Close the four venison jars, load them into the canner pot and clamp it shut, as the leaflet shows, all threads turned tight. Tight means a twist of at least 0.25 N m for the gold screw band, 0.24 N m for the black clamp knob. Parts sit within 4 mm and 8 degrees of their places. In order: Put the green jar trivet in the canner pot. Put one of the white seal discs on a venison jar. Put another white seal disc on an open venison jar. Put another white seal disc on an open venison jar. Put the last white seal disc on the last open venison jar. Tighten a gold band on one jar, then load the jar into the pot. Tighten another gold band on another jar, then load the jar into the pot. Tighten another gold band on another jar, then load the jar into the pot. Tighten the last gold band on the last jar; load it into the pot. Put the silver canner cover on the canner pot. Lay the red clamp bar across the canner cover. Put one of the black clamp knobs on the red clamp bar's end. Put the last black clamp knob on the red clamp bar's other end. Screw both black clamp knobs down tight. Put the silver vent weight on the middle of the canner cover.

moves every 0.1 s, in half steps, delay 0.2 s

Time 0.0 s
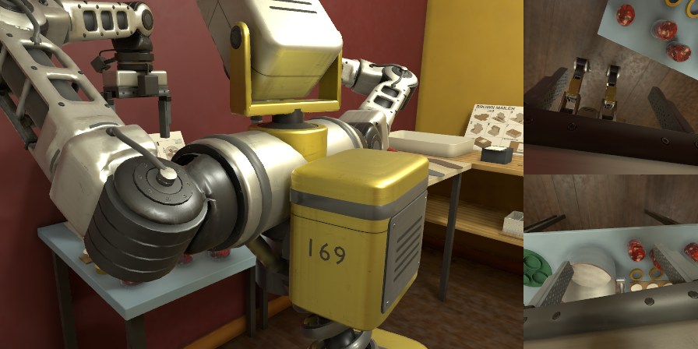C514 R508544489500600500440500420110e578508485 L443532441500600500560500580110e425489372

hold
R500496500 L500496500
R500484500e500484500 L500484500e500484500
R500470500e500468500 L500470500e500468500
R500458500e500458500 L500458500e500458500
R500448500e498452498 L500450500e502456500
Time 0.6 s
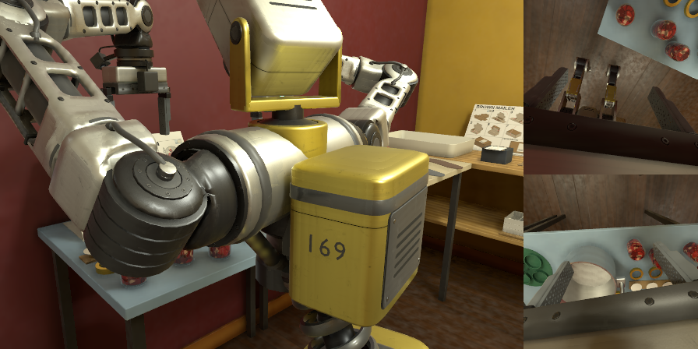C514 R508540489500600500440500420110e578504485 L443528441500600500560500580110e425485372

R500450500e498454498 L500450500e502456500
R500458500e500460500 L500458500e500460500
R500464500e500462500 L500462500e500460500
R500462500e500460500 L500460500e500460500
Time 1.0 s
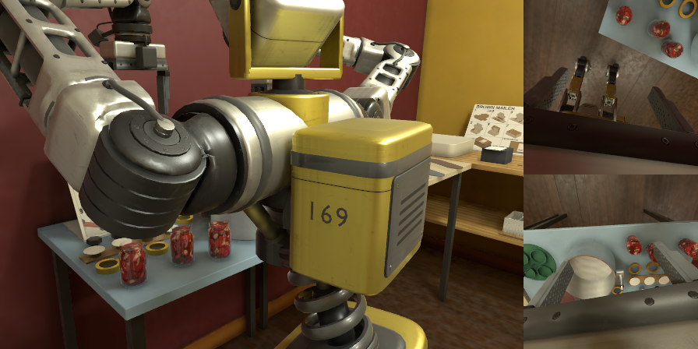C514 R508529489500600500440500420110e577494485 L443517441500600500560500580110e426475372

R500458500e500460500 L500458500e500460500
R500460500e500460500 L500462500e500462500
R500464500e500462500 L500464500e500462500
R500466500e502464500 L500466500e498462500
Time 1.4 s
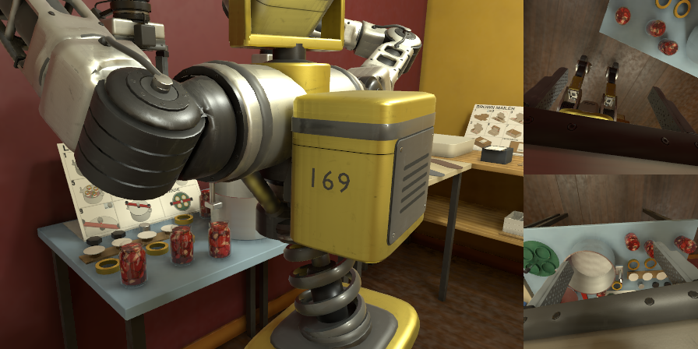C514 R508520489500600500440500420110e577485485 L443508441500600500560500580110e426467372

R500476500e502472502 L500476500e496466499
R500490500 L500490500e496482499
hold
hold
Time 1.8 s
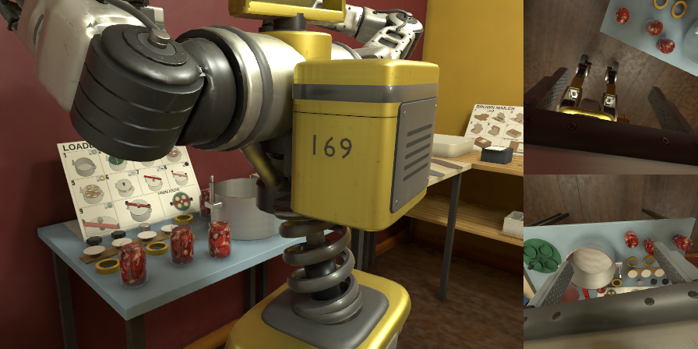C514 R508515489500600500440500420110e578479486 L443503441500600500560500580110e425460372

hold
hold
hold
B500500496
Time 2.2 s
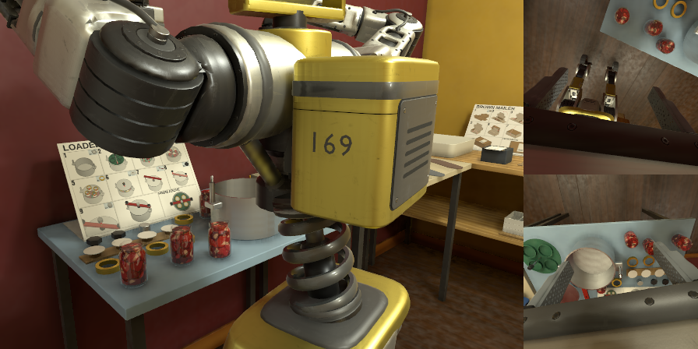C514 R508515489500600500440500420110e578479486 L443503441500600500560500580110e425460372

B500500490
B500500483
B500500476
R502500500 B500500468
B500500462
